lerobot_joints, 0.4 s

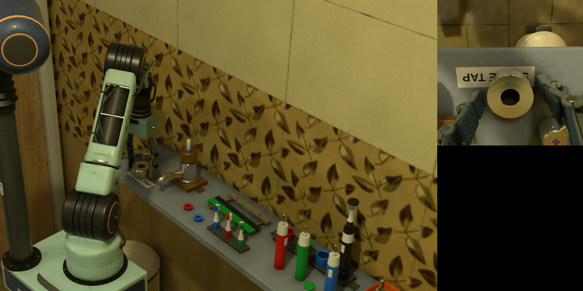R joints -29 40 12 89 -9 52 35, 464 336 29, 0 1 -100, -16 99 1, 76. Torso joints 286. Base. Camera -740 -1078 1181, 64 58 -50, 69 -73 3
{"j1.pos": -29.2, "j2.pos": 39.5, "j3.pos": 11.9, "j4.pos": 89.5, "j5.pos": -9.0, "j6.pos": 51.9, "j7.pos": 35.0, "grip.pos": 55, "t1.pos": 286.4, "forward.pos": 0.0, "left.pos": 0.0, "turn_left.pos": 0.0}

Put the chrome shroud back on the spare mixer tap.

{"j1.pos": -29.2, "j2.pos": 39.5, "j3.pos": 11.9, "j4.pos": 89.4, "j5.pos": -9.0, "j6.pos": 52.0, "j7.pos": 35.0, "grip.pos": 33, "t1.pos": 286.4, "forward.pos": 0.0, "left.pos": 0.0, "turn_left.pos": 0.0}
